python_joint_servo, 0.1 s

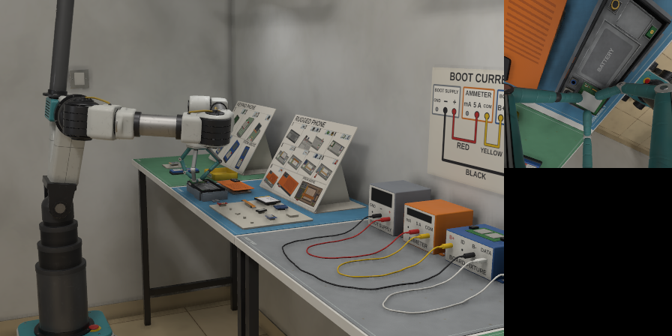R joints 93 27 -83 100 -92 90 74, 495 24 19, 0 10 -99, -100 2 1, 27, tips 0 -17 166, 19 9 167, -19 10 167. Torso joints 243. Base. Camera -233 -2102 518, 40 90 -19, 91 -41 0
arm.servo_j([1.619, 0.479, -1.451, 1.749, -1.608, 1.565, 1.283])
arm.gripper.move(0.027)
arm.move_thumb(0.000, -0.017, 0.166)
arm.move_index(0.019, 0.009, 0.167)
arm.move_middle(-0.019, 0.010, 0.167)
torso.move(0.243)
base.move(0.000, 0.000, 0.000)

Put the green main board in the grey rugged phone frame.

arm.servo_j([1.614, 0.478, -1.455, 1.747, -1.615, 1.560, 1.281])
arm.gripper.move(0.012)
arm.move_thumb(0.000, -0.016, 0.166)
arm.move_index(0.014, 0.007, 0.165)
arm.move_middle(-0.014, 0.008, 0.165)
